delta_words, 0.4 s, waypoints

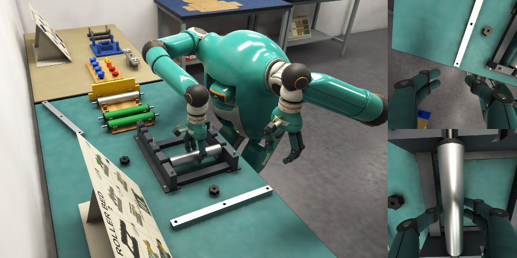R 22 708 879, 0 100 0, -45 0 89, 35, tips 0 -25 145, 12 27 147, -12 27 147. L 260 574 734, -1 100 -1, -65 0 76, 46, tips 0 33 146, 12 -30 147, -12 -30 147. Base. Camera 765, 1 56 83, 100 -2 0

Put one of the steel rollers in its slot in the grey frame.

R down 1 open 11t500493500i500504500m500504500 L right 0t500500500i500500500m500500500 B500500500
